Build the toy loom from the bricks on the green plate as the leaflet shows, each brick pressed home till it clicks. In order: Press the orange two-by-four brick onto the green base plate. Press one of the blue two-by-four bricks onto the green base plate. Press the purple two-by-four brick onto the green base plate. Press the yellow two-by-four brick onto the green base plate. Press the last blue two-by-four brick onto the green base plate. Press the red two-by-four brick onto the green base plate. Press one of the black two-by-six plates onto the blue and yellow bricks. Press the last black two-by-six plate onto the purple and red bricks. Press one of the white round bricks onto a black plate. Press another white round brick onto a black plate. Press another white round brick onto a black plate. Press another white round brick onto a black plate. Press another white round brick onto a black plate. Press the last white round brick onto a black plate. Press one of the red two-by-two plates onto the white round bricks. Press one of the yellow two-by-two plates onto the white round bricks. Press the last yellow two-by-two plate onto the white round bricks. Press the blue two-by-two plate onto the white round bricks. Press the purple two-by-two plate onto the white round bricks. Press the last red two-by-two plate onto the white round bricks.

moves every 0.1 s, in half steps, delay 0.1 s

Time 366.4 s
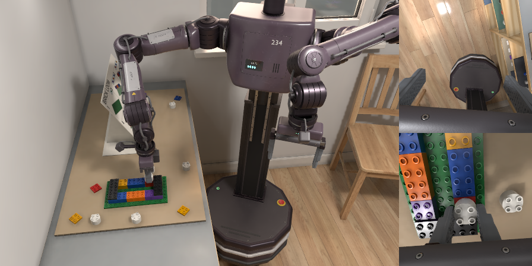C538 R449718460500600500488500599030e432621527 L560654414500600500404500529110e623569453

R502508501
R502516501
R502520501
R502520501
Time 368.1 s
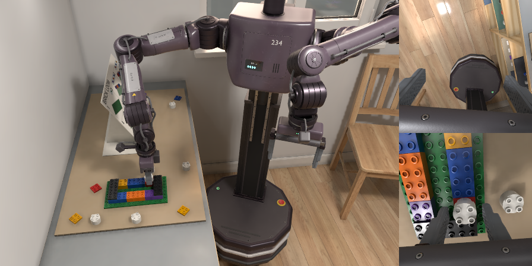C538 R449719460500600500488500599046e432621526 L560654414500600500404500529110e623569453

R501458506
R499458533500498500500
R495472567500496500500
R492488582500494500500
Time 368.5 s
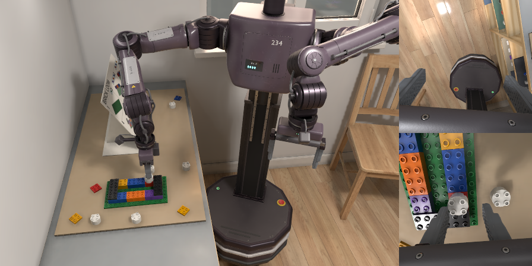C538 R448712465500600500487500599046e431619530 L560654414500600500404500529110e623569453

R494504579502494500500
R498522552
R499530521500498500500
R501520506
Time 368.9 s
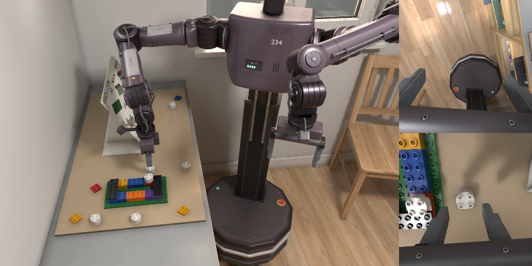C538 R447715479500600500484500599046e429618544 L559654415500600500404500529110e623569453

R502506501
hold
hold
R502520501500502500500
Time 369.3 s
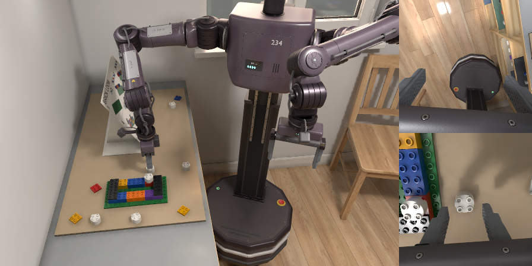C538 R447717479500600500484500599046e429619544 L560654414500600500404500529110e623569453

R503540497500504500500
R503540497
R502528500500502500460e502506483
R503516503500500500460e500500492
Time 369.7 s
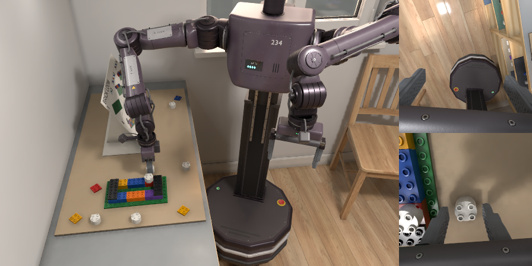C538 R447724478500600501485499599046e429621542 L559654414500600500404500529110e623569453

R502506501498500500460e501502494
R502500501498500500460e501500494
hold
R502498500500500500500
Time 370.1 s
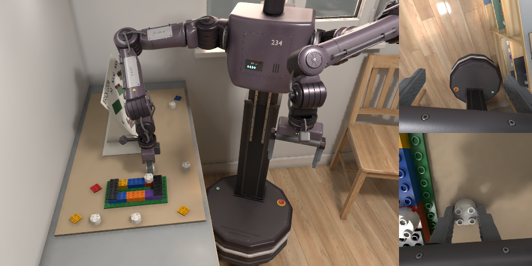C538 R447725478500600500486500599030e429621541 L560654414500600500404500529110e623569453

hold
hold
hold
hold
R502472501
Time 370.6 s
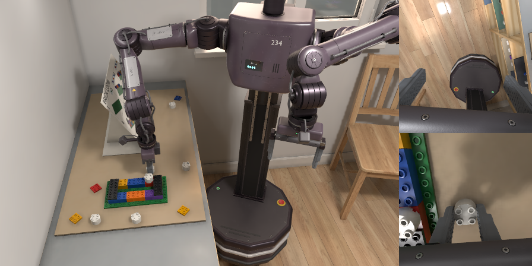C538 R447726478500600500486500599030e429620541 L559654414500600500404500529110e623569453

R502446501
R502436501
R500440498
R489452478
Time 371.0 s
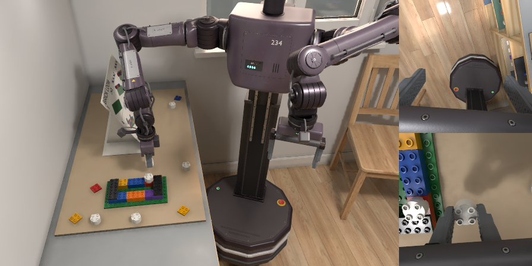C538 R447715478500600500486500599030e429618544 L559654414500600500404500529110e623569453

R479470454502502500500
R471486437
R467496430500502502500
R469508437499504502500
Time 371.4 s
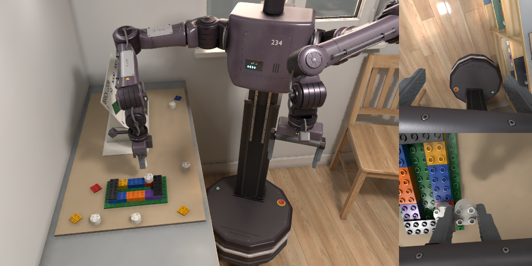C538 R441710467501600501487499599030e429617538 L559654414500600500404500529110e623569453

R477518452
R488526476
R497526495
R500516502
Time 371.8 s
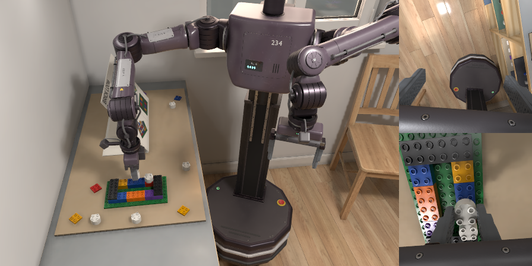C538 R437714459500600501488499599030e431619528 L559654414500600500404500529110e623569453

hold
hold
hold
R503502503
R503508503
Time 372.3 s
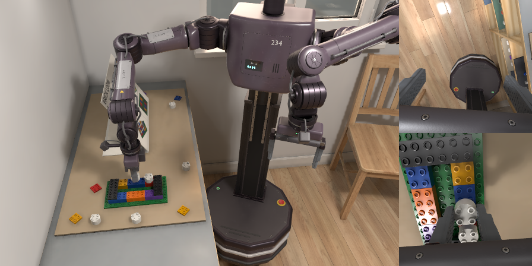C538 R437716459500600500488500599030e432620527 L559654414500600500404500529110e623569453

R503510503
R502506501
R502506500
R502506500
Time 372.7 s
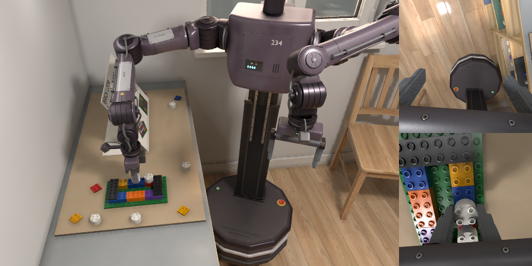C538 R436718459500600500488500599030e432621527 L559654414500600500404500529110e623569453

hold
R502502501
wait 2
R502508501
R502514501
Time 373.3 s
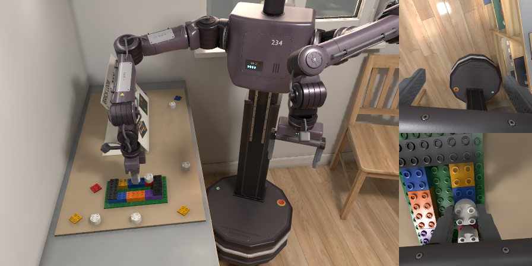C538 R436718459500600500488500599030e432621527 L560654414500600500404500529110e623569453

R502520501
R502522501
hold
hold
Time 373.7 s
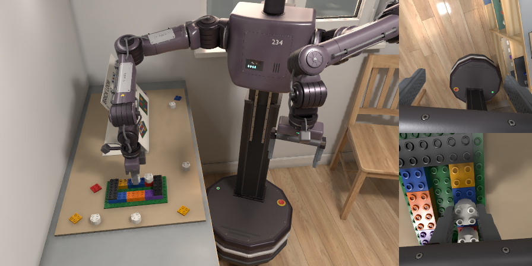C538 R436719459500600500488500599030e432622526 L560654415500600500404500529110e623569453

hold
hold
R503510503e501498496
R503500503500500500516e500492498
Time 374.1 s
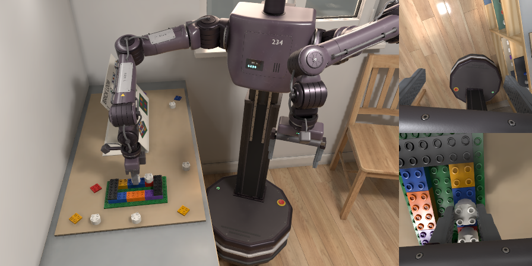C538 R436719459499600500488500599030e432622526 L560654415500600500404500529110e622569453

R502498501
hold
hold
hold
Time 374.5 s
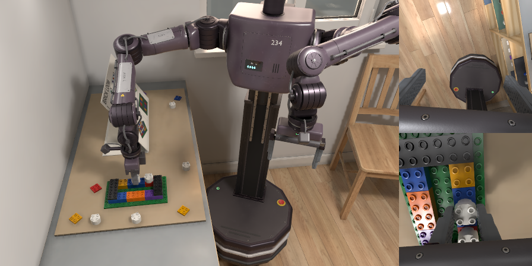C538 R436719459500600500488500599037e432621526 L559654414500600500404500529110e623569453

hold
hold
hold
R502478501
R507458504
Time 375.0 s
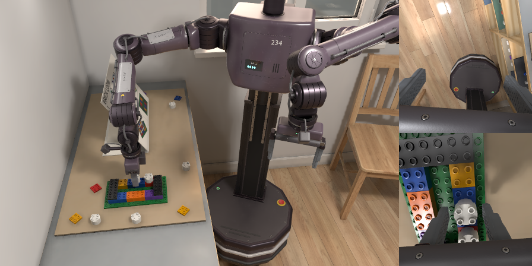C538 R436719459500600500488500599046e432621526 L559654414500600500404500529110e623569453

R531460517500498500500
R557474534500496500500
R575486542500496500500
R583492546500496500500
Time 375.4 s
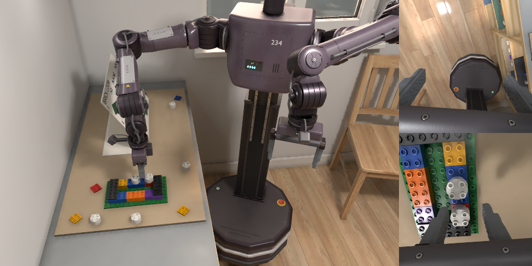C538 R445712463500600500486500599046e431618531 L559654414500600500404500529110e623569453

R585496548
R585498548502496500500
R587500548
R585504548500496500500
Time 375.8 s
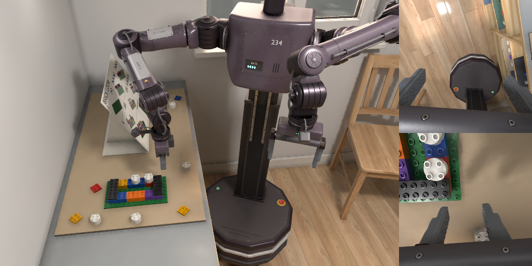C538 R463711473499600500484500599046e430619534 L560654414500600500404500529110e623569453

R578510543500496498500
R568514538500496498500e507508478
R550520529
R531520517500498500500
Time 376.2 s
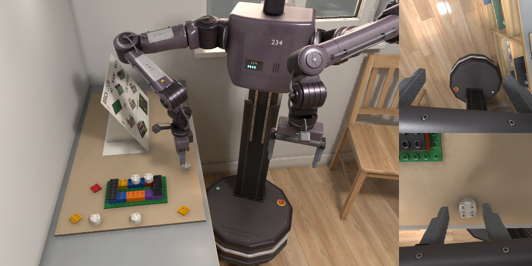C538 R479714481500600500481500598046e431621532 L560654414500600500404500529110e623569453

R514514509
hold
R502500501
hold
hold
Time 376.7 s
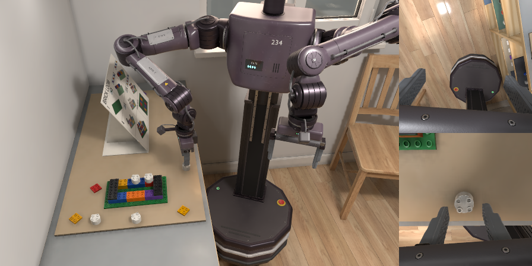C538 R482716483500600500480500598046e431623530 L560654414500600500404500529110e623569453

hold
hold
R500500500
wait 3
R504520501
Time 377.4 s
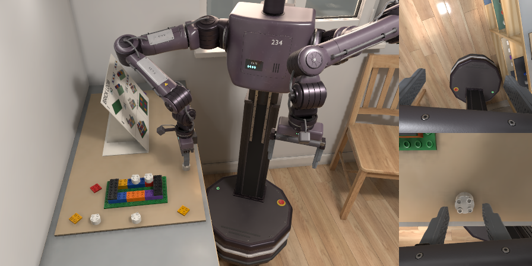C538 R482717483500600500480500598046e431623530 L560654414500600500404500529110e623569453

R506540499500502500500
R504540499
R502528501500502500460
R502516501500502500460
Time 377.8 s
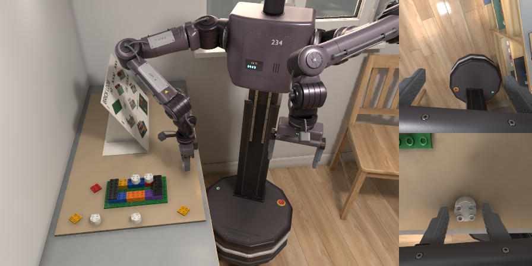C538 R482724482500600500481500598046e432625528 L560654414500600500404500529110e623569453

R500506502500500500460
hold
R502498501500500500462
R502498501
